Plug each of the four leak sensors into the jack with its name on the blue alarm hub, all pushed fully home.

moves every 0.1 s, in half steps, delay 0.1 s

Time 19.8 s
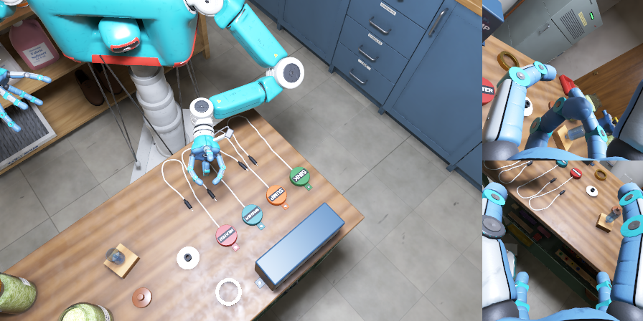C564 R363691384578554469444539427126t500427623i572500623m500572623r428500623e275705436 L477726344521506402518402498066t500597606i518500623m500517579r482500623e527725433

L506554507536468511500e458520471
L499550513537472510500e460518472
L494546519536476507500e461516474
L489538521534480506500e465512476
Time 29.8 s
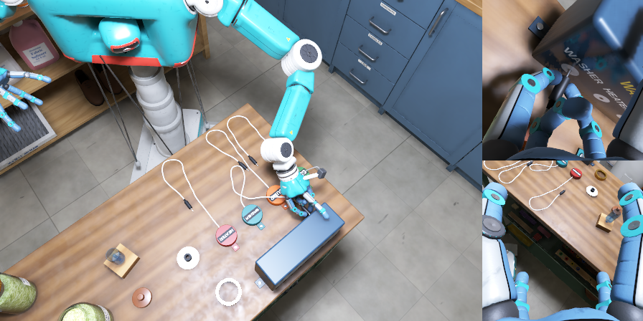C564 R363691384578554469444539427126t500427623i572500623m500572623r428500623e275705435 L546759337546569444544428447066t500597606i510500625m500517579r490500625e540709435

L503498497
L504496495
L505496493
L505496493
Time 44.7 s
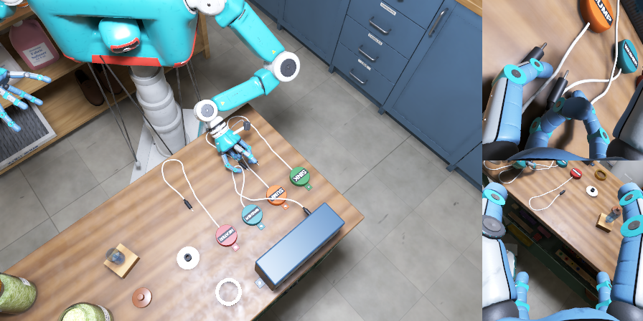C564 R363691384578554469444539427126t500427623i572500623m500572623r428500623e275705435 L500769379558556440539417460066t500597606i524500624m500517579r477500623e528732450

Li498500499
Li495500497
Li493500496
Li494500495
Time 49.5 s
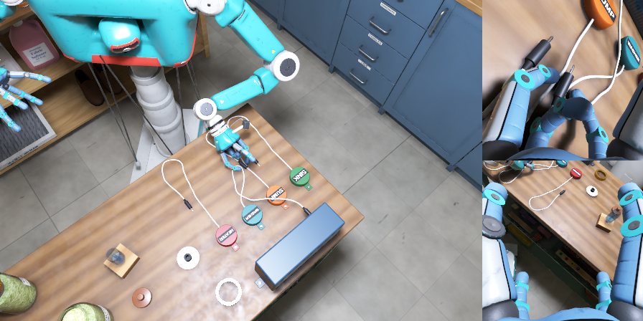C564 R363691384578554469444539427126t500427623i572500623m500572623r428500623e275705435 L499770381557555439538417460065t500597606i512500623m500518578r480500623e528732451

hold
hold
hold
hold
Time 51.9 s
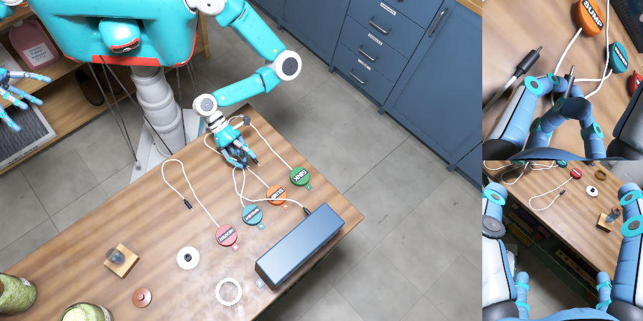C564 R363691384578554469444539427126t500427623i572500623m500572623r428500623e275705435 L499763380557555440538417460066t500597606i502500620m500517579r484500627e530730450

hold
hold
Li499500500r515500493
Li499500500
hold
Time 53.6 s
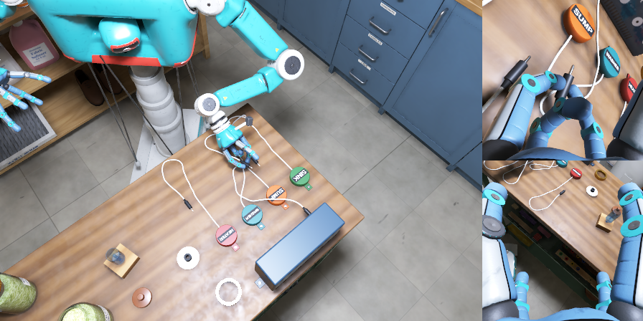C564 R363691384578554469444539427126t500427623i572500623m500572623r428500623e275705435 L502760376556556439538417459066t500597606i505500620m500517579r486500626e532727447

L526482431503508503500
L525486417505508504500
L523486407507510505500
L509488404507512505500
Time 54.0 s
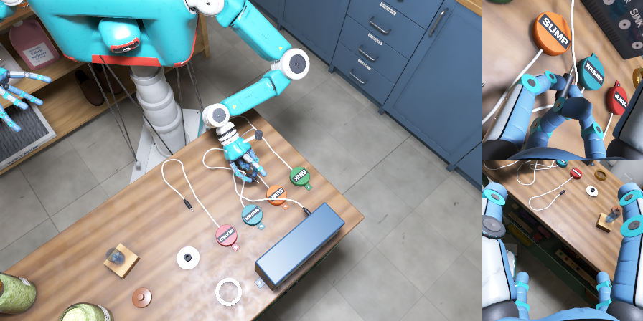C564 R363691384578554469444539427126t500427623i572500623m500572623r428500623e275705435 L507757362552559438538419455066t500597606i505500620m500517579r486500626e534722441

L496492404505512504500
L477494407504510506500e461502439
L462496412504510506500
L459498419505510504500
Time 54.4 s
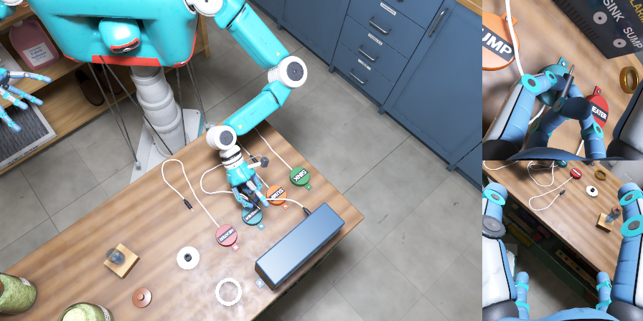C564 R363691384578554469444539427126t500427623i572500623m500572623r428500623e275705436 L506756341544564437537423448066t500597606i505500620m500517579r486500626e529720429

L468498427506508502500
L485500439503506503500
L504502450501504503500
L513502464
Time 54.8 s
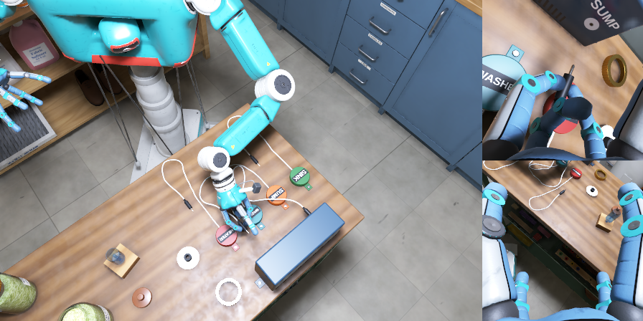C564 R363691384578554469444539427126t500427623i572500623m500572623r428500623e275705436 L500757323539568437536426443066t500597606i505500620m500517579r486500626e519718415

L514502478
L508498491
hold
L502496501
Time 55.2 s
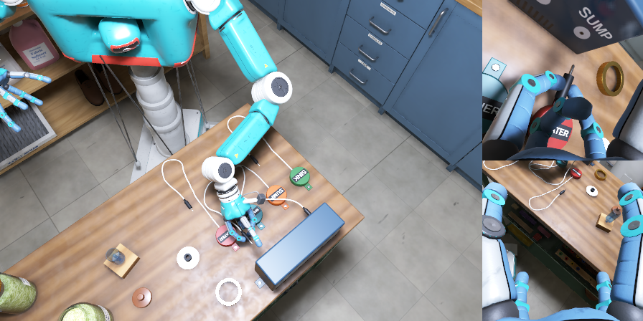C564 R363691384578554469444539427126t500427623i572500623m500572623r428500623e275705436 L502758318538568437536427443066t500597606i505500620m500517579r486500626e518717414

hold
Li498500501r506500498
Li497500502r515500493
Li494500500
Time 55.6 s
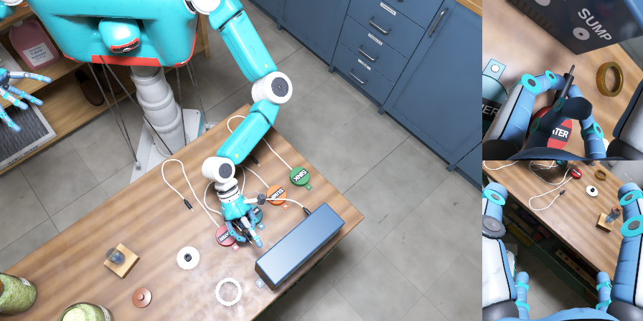C564 R363691384578554469444539427126t500427623i572500623m500572623r428500623e275705436 L503757318538568437536426443066t500597606i507500623m500517579r486500626e518717414

Li491500498
Li485500493
Li483500490
Lr513500493
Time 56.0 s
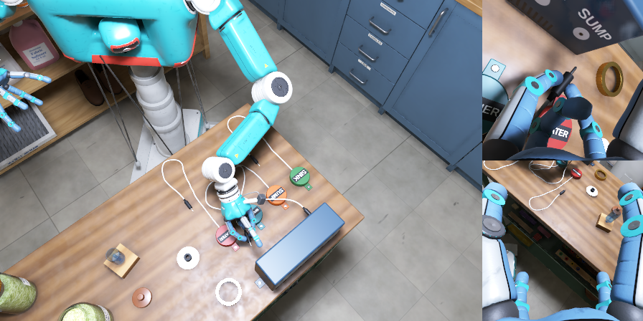C564 R363691384578554469444539427126t500427623i572500623m500572623r428500623e275705436 L503757318538568437536426443066t500597606i508500625m500517579r489500625e518717414

hold
hold
hold
L503496499502490501500
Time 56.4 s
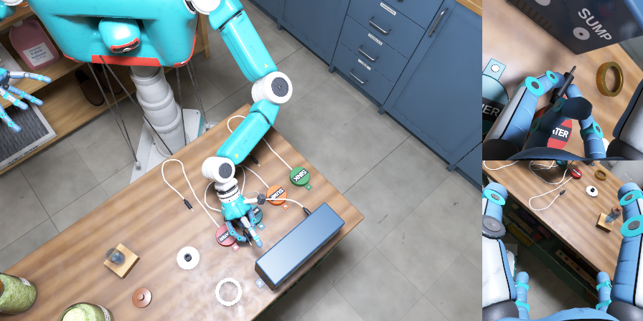C564 R363691384578554469444539427126t500427623i572500623m500572623r428500623e275705436 L503757318538568437536426443066t500597606i506500624m500517579r487500625e518717414

L503496497504478502500
L502494496503472503500
L499496497503474503500
L501496498502484501500
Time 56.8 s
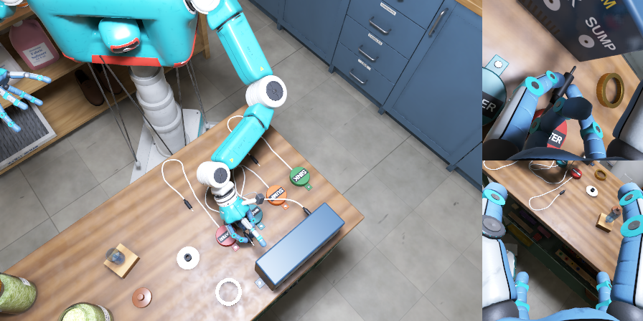C564 R363691384578554469444539427126t500427623i572500623m500572623r428500623e275705436 L503757318546570445546428448066t500597606i506500624m500517579r487500625e514717411

hold
hold
hold
L508496491500502500500
L520498480
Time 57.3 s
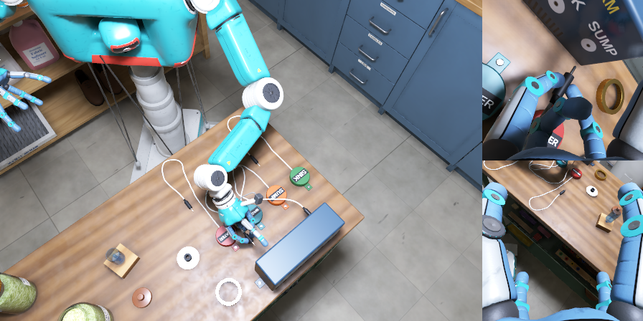C564 R363691384578554469444539427126t500427623i572500623m500572623r428500623e275705436 L504757317549570448548428450066t500597606i506500624m500517579r487500625e511717409

L526498476500502500500
L523498477
L519498482499502502500
L510498487
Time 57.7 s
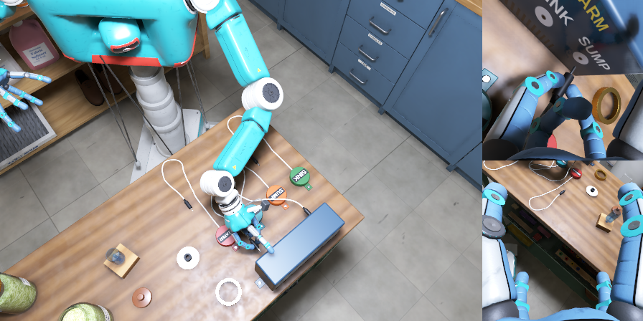C564 R363691384578554469444539427126t500427623i572500623m500572623r428500623e275705436 L509757312548570447548429449066t500597606i506500624m500517579r487500625e511715407

L506502492
L502504494
L502502494
L504496495
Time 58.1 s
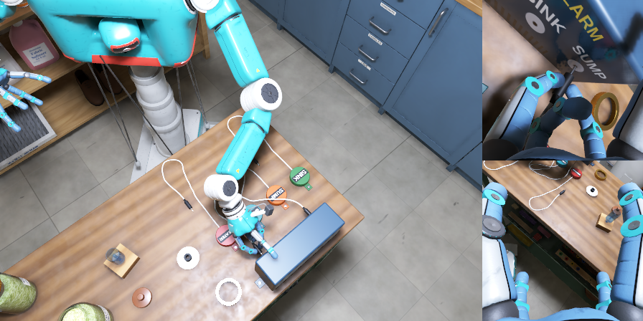C564 R363691384578554469444539427126t500427623i572500623m500572623r428500623e275705436 L510758310547570447548429449066t500597606i506500624m500517579r487500625e510715406

L503496497
hold
hold
L503496497
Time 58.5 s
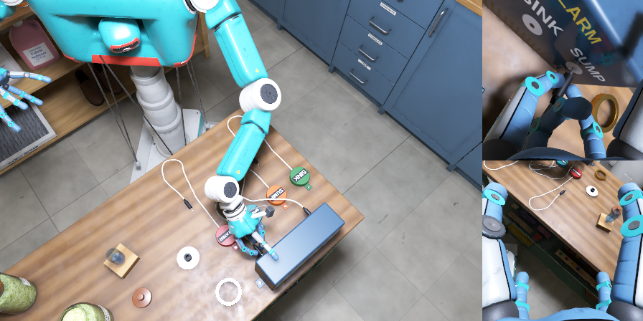C564 R363691384578554469444539427126t500427623i572500623m500572623r428500623e275705436 L510758310547570447548429449066t500597606i506500624m500517579r487500625e509714405

L506496496
L506496496
L507496494
hold
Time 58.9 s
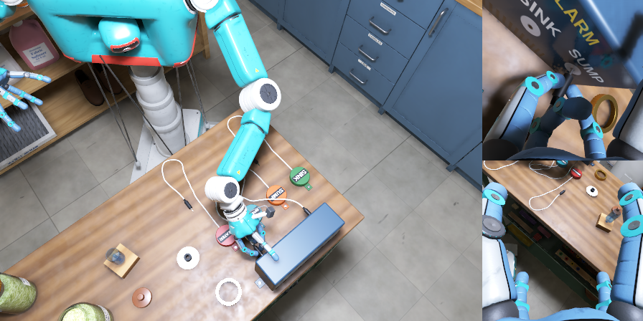C564 R363691384578554469444539427126t500427623i572500623m500572623r428500623e275705436 L510758309547570447548429448066t500597606i506500624m500517579r487500625e509714405

hold
hold
L503500497510500487500
L502500494520500474500
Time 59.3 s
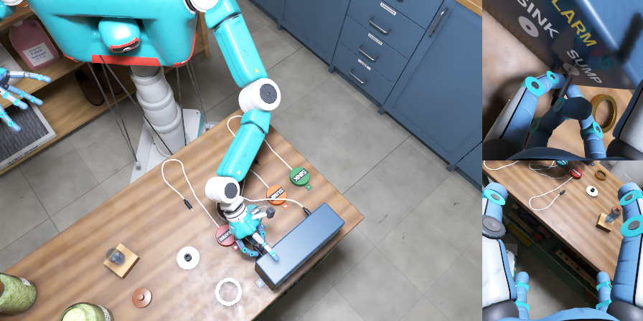C564 R363691385578554469444539427126t500427623i572500623m500572623r428500623e275705436 L511758309548570447547429448066t500597606i506500623m500517579r487500625e508713404

L503500493523500471500
L504498495520500474500
L505498498503500493500
L509498500487498516500
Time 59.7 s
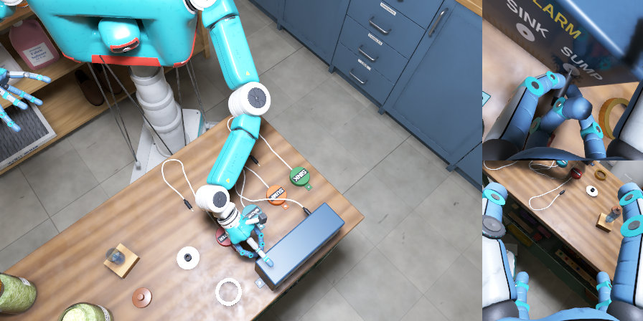C564 R363691384578554469444539427126t500427623i572500623m500572623r428500623e275705436 L510758308560568458534430437066t500597606i505500623m500517579r487500625e501710399

L510498502477498527500
L512498503477500529500
L511498500477500529500
L511498500477498529500
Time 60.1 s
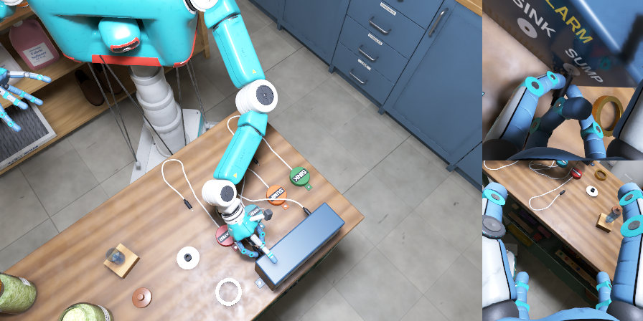C564 R363691384578554469444539427126t500427623i572500623m500572623r428500623e275705436 L511758309547571447548429448066t500597606i505500623m500517579r487500625e510714405

L510498502476498531500
L504498506478500525500
L500496504493500506500
L497498501505500493500
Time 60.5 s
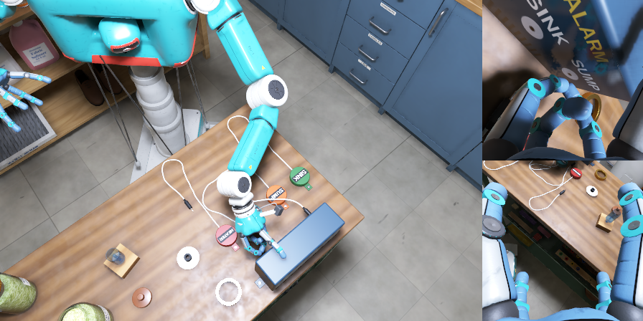C564 R363691384578554469444539427126t500427623i572500623m500572623r428500623e275705436 L512758308535569436561432459066t500597606i501500621m500517579r492500623e515717411

hold
hold
hold
Li509500501r491500500
